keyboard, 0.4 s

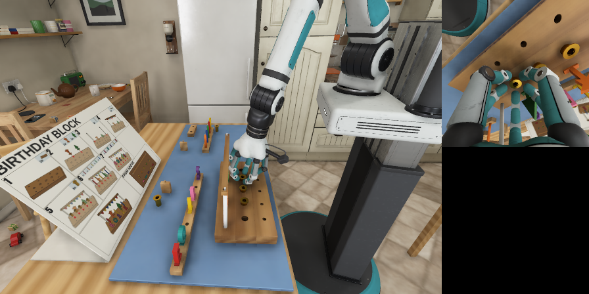R 63 414 524, -20 98 1, -98 -20 4, 32, tips 0 -24 146, 23 -8 146, 14 19 146, -14 19 146, -23 -7 146. Base. Camera 473, -1 51 86, 100 2 0

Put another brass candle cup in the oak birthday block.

> d4 r25 index -1 0 0 little 1 0 0
